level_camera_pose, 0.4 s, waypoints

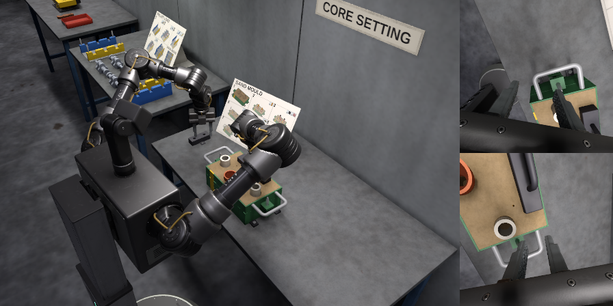R 130 1040 1143, 28 94 19, 78 -34 52, 29. L -131 1049 1404, 0 100 0, 100 0 8, 56. Base. Camera 1269, -1 64 77, 100 1 0
R533760536528594519578466552029 L467762601500600500600500508056 B500500500

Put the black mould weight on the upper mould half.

R546761511508600505583490555029
